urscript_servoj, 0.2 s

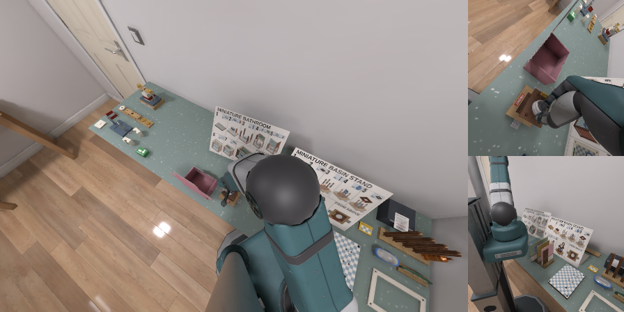R joints -90 41 122 2 -22, 57 420 120, 23 -32 -92, -31 87 -38, 3, tips 15 33 125, 16 60 126, 6 44 74. Torso joints 788. Base. Head 61 62. Camera -29 229 900, 22 40 -89, 87 -49 0
servoj([-1.5751, 0.7133, 2.1247, 0.0305, -0.3874])
rq_move(246)
set_thumb([0.015, 0.033, 0.125])
set_index([0.016, 0.060, 0.126])
set_middle([0.006, 0.044, 0.074])
set_torso([0.788])
set_base([0.000, 0.000, 0.0000])
set_head([1.0636, 1.0901])

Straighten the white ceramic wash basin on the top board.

servoj([-1.5736, 0.7154, 2.1269, 0.0262, -0.3892])
